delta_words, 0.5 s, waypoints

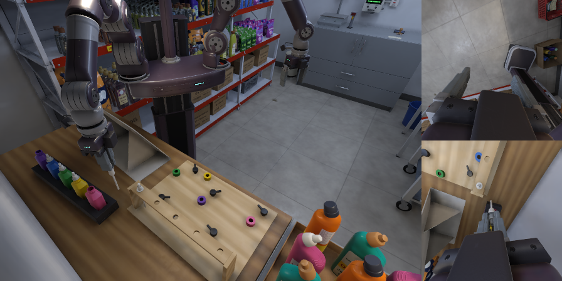R -298 484 477, 1 100 0, -11 0 -99, 13. L 384 467 1007, 0 100 0, -93 0 -36, 94. Base. Camera 762, 0 64 77, 100 -1 0

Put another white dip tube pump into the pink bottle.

R left 114 down 10 away 24 ccw 2 close 13 L right 1 near 1 tipaway 0 B499499500
